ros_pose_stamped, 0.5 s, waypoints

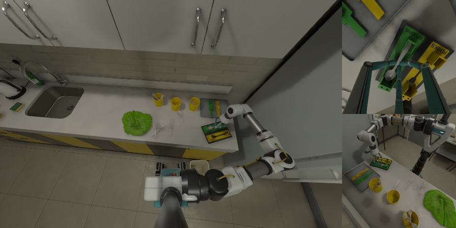R 463 -418 31, -2 13 -99, -97 -23 -1, 5, tips 0 -13 199, 5 4 199, -6 4 199. Base. Camera 61 -12 1006, 48 0 -87, 0 -100 -1
pose: {position: {x: 0.4631, y: -0.4183, z: 0.0311}, orientation: {x: -0.783, y: 0.619, z: 0.049, w: 0.042}}
gripper: {position: 0.0053}
thumb: {thumb_x: 0.0000, thumb_y: -0.0135, thumb_z: 0.1993}
index: {index_x: 0.0053, index_y: 0.0039, index_z: 0.1993}
middle: {middle_x: -0.0060, middle_y: 0.0038, middle_z: 0.1995}
base: {forward: 0.0000, left: 0.0000, turn_left: 0.000}

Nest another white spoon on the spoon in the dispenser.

pose: {position: {x: 0.4631, y: -0.4184, z: 0.0321}, orientation: {x: -0.783, y: 0.619, z: 0.049, w: 0.042}}
gripper: {position: 0.0183}
thumb: {thumb_x: 0.0000, thumb_y: -0.0207, thumb_z: 0.1995}
index: {index_x: 0.0133, index_y: 0.0082, index_z: 0.1994}
middle: {middle_x: -0.0138, middle_y: 0.0083, middle_z: 0.1995}
base: {forward: -0.0008, left: 0.0002, turn_left: 0.000}
